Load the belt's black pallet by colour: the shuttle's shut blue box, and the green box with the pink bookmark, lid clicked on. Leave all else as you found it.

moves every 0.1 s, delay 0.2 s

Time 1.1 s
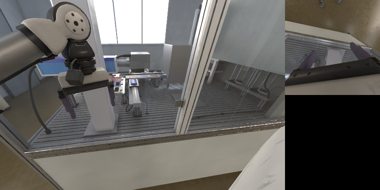C530 R461552316499600500415499447110e415537251 E470530

hold
E509504
E533513
E567525
E601538
E626548
E638552
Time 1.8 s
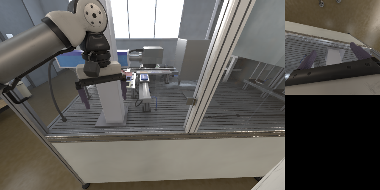C533 R475551321499600500408499460110e420535265 E478533

E633551
E613543
E580530
hold
hold
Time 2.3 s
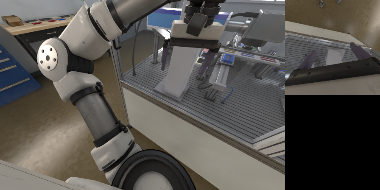C548 R537546320499600501403499524110e459530310 E516548

hold
hold
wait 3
B500501501
B501505505
B502510510
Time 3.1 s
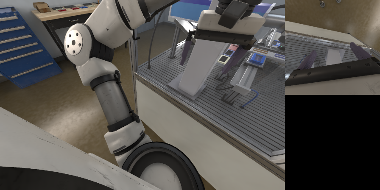C550 R546545317499600501406499535110e468529314 E522550

B503515516
B503520521
B504525527
B505530531
B506534535
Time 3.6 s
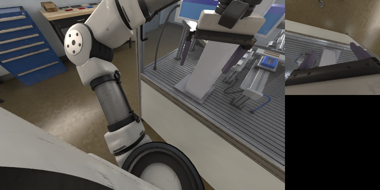C550 R546545317499600501406499535110e467529314 E522550

B506538538
B506540542
B506543545
B507544546
B507545547
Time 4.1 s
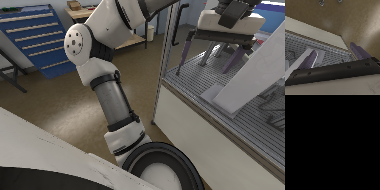C550 R546545317499600501406499535110e467529314 E522550

B507546548
B507546548
B507545547
B506543545
B506541542
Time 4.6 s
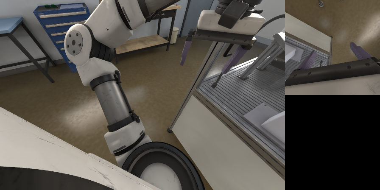C550 R546545317499600501406499535110e468529314 E522550

B506538539
B506535536
B505531533
B504527528
B503522523
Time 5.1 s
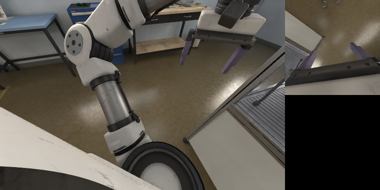C550 R546545317499600500406499535110e468529314 E522550

B503517518
B502511513
B502506507
hold
B504501499
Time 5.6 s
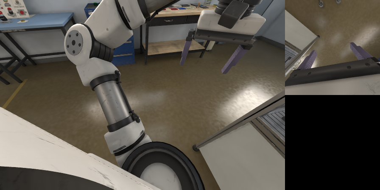C550 R546545317499600500406499535110e468529314 E522550

B507503497
B512505496
B516507495
B520509494
B524510493
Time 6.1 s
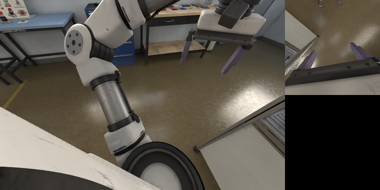C550 R546545317499600501406499535110e468529314 E522550

B528511492
B532513491
B535515489
B539516488
B542517487
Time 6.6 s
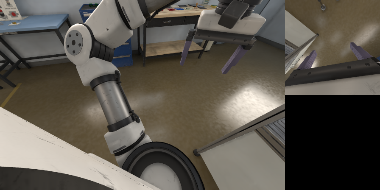C550 R546545317499600501406499535110e467529314 E522550

B546518487
B549519486
B552520484
B555522483
B558523482
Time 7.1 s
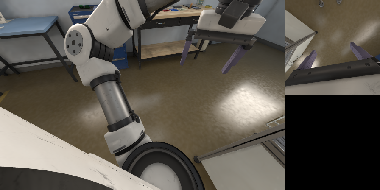C550 R546545317499600501406499535110e468529314 E522550

B560524482
B563525481
B565526481
B567526480
B568527480
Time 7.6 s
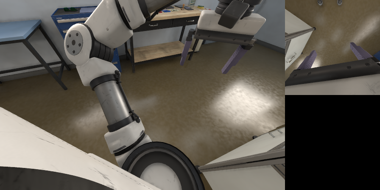C550 R546545317499600501406499535110e467529314 E522550

B570527479
B572528478
B573528478
B574529478
B574529478
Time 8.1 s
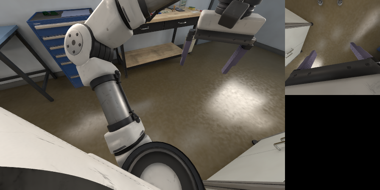C550 R546545317499600501406499535110e468529314 E522550

B574529478
B575529478
B575529477
B575529477
B574529478
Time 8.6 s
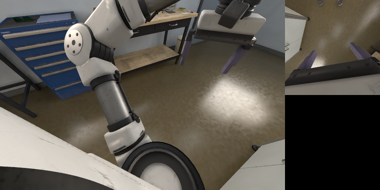C550 R546545317499600501406499535110e468529314 E522550

B573529478
B572529478
B571528479
B570527479
B568526480
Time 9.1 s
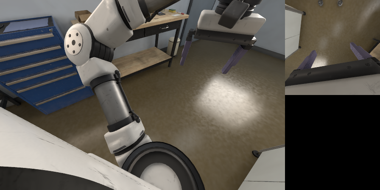C550 R546545317499600501406499535110e468529314 E522550

B566526480
B564526481
B562525481
B559523482
B557522483
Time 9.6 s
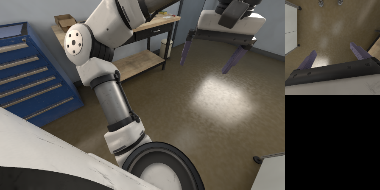C550 R546545317499600501406499535110e468529314 E522550

B554521484
B551521485
B548519485
B545518486
B541516488
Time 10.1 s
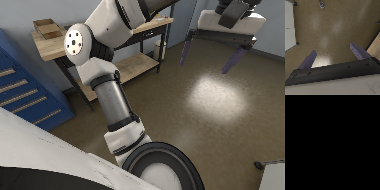C550 R546545317499600501406499535110e468529314 E522550

B537515489
B534514490
B530513491
B526511492
B522509493
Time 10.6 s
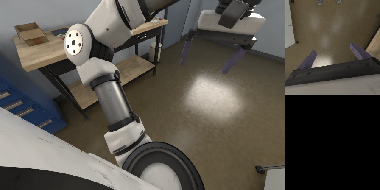C550 R546545317499600501406499535110e468529314 E522550

B519507494
B515506496
B510504497
B506503498
hold
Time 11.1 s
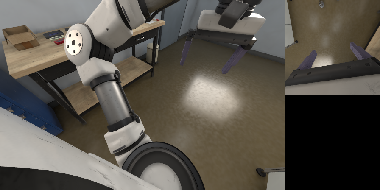C550 R546545317499600501406499535110e467529314 E522550

B503500499
B505500499
B509501498
B513501497
B517501496
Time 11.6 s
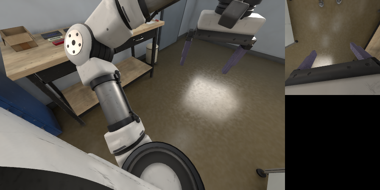C550 R546545317499600501406499535110e468530315 E522550

B521502495
B524502494
B527502493
B530502492
B534503491
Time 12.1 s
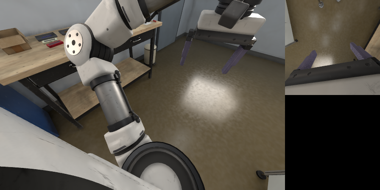C550 R546545317499600501406499535110e468529314 E522550

B538503490
B541503489
B544503489
B546503488
B549504487
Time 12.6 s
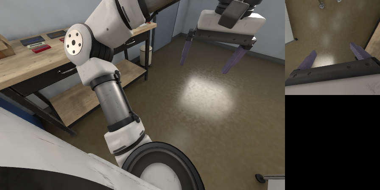C550 R546545317499600501406499535110e468529314 E522550

B552504486
B556504486
B558504486
B561504485
B563504484
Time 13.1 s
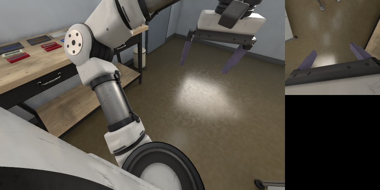C550 R546545317499600501406499535110e468529314 E522550

B565504483
B567504482
B569505482
B571505482
B573505482
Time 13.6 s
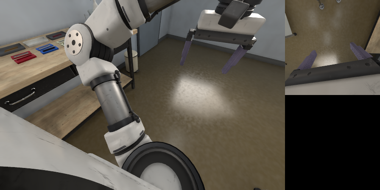C550 R546545317499600501406499535110e468529314 E522550

B574505481
B576505480
B577505480
B578505480
B579505480
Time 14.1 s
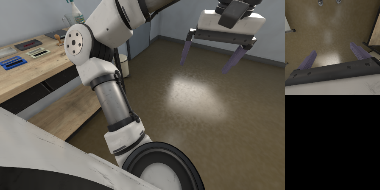C550 R546545317499600501406499535110e468529314 E522550

B580505480
B580505479
B580505479
B581505479
B581505480
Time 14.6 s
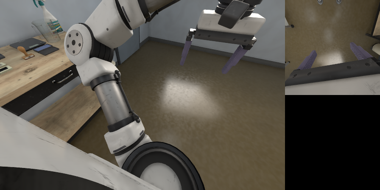C550 R546545317499600501406499535110e468529314 E522550

B581506479
B581506479
B581505479
B580505480
B579505480
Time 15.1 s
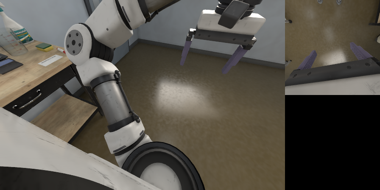C550 R546545317499600501406499535110e468529314 E522550

B578505480
B577505480
B575505481
B574505481
B573505481
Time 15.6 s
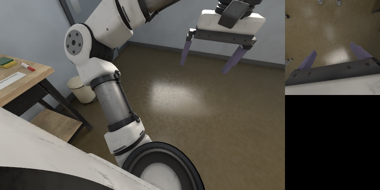C550 R546545317499600501406499535110e467529314 E522550

B571505481
B569504482
B567504483
B565504484
B563505484
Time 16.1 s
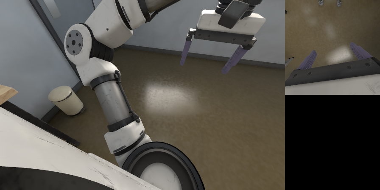C550 R546545317499600501406499535110e468529314 E522550

B561505484
B558504485
B556504486
B553504487
B550504487
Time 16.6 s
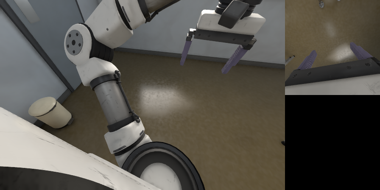C550 R546545317499600501406499535110e468529314 E522550

B546503488
B544503489
B541503490
B538503490
B534502491
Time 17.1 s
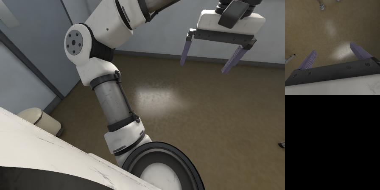C550 R546545317499600501406499535110e467529314 E522550

B530502492
B527502493
B524502494
B521502495
B517501496
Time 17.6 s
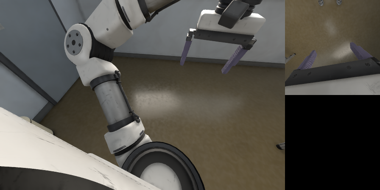C550 R546545317499600501406499535110e467529314 E522550

B513501496
B509501497
B505501498
B503500499
B504499497
